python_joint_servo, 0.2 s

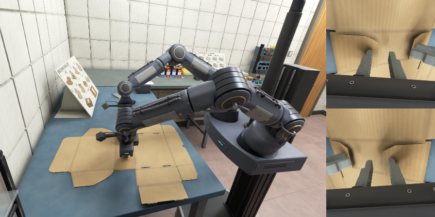R joints -5 66 4 59 4 54 4, 622 -24 33, 0 45 -89, 1 -89 -45, 29. L joints 4 63 13 62 -5 55 5, 620 76 33, 0 -45 -89, 1 -89 45, 30. Torso joints 577. Base. Camera 637 675 516, -23 -88 -42, -97 20 10
right.servo_j([-0.085, 1.147, 0.072, 1.034, 0.067, 0.951, 0.067])
right.gripper.move(0.029)
left.servo_j([0.076, 1.103, 0.222, 1.083, -0.096, 0.960, 0.085])
left.gripper.move(0.030)
torso.move(0.577)
base.move(0.000, 0.000, 0.000)

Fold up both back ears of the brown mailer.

right.servo_j([-0.178, 1.101, -0.016, 1.028, -0.002, 1.012, 0.161])
right.gripper.move(0.030)
left.servo_j([-0.017, 1.053, 0.139, 1.073, -0.160, 1.029, 0.178])
